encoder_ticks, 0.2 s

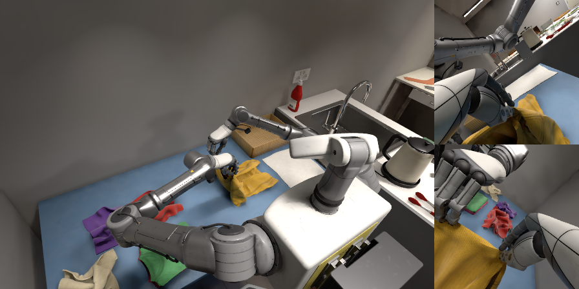R joints 54 39 -41 93 93 -72 -39, 656 -74 207, 0 13 -99, -1 99 13, 0, tips 18 48 133, 25 62 136, 7 58 134, -11 54 131. L joints 53 41 -62 120 78 -37 -12, 512 -75 209, 0 -41 -91, -1 91 -41, 0, tips 18 -48 133, 25 -61 136, 6 -59 135, -11 -55 131. Torso joints 796. Base. Camera -120 446 1081, 63 -42 -66, -52 -85 5
2667,2492,1578,3108,3108,1233,1603,0,18,48,133,25,62,136,7,58,134,-11,54,131,2652,2518,1345,3410,2931,1628,1906,0,18,-48,133,25,-61,136,6,-59,135,-11,-55,131,796,0,0,2048

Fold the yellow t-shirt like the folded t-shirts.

2678,2457,1538,3096,3056,1243,1626,0,20,67,124,22,46,130,6,52,131,-11,54,131,2639,2550,1327,3410,2955,1646,1861,0,20,-68,124,22,-45,130,6,-52,132,-11,-54,131,795,0,0,2048
